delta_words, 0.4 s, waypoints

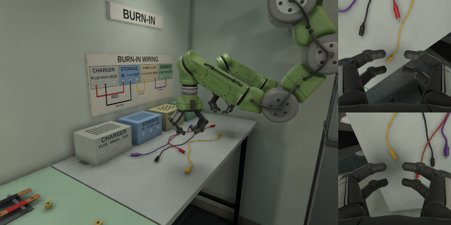R 272 275 1048, 1 100 0, -72 1 69, 27, tips 18 -22 131, 18 22 131, -18 22 131, -18 -22 131. L 74 274 739, 0 100 0, 98 0 21, 32, tips 18 24 131, 18 -24 131, -18 -24 131, -18 24 131. Base. Camera 397, 0 25 97, 100 -1 0

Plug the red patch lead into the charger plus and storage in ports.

R right 0 tipaway 0 open 1t500500500i500500500m500500500r500500500 L right 0 tipaway 0 open 1t500500500i500500500m500500500r500500500 B554439503
